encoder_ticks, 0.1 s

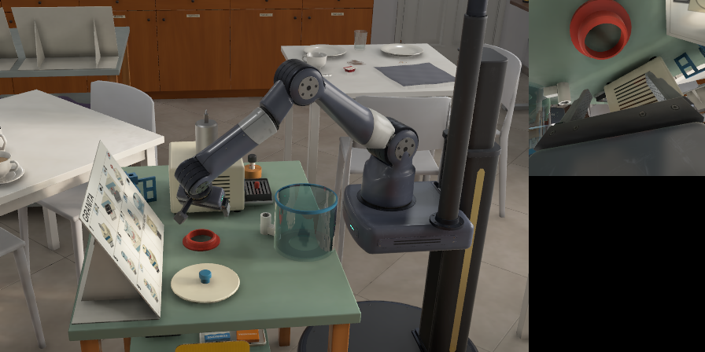R joints -21 60 60 -35 88 -38, 568 58 90, -15 -66 -73, 94 -32 10, 100. Torso joints 422. Base. Camera 622 1689 951, -11 -90 -43, -99 12 1
1812,2730,2725,1654,3049,1614,100,422,0,0,2048

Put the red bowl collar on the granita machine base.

1790,2850,2573,1642,3162,1562,100,422,0,0,2048
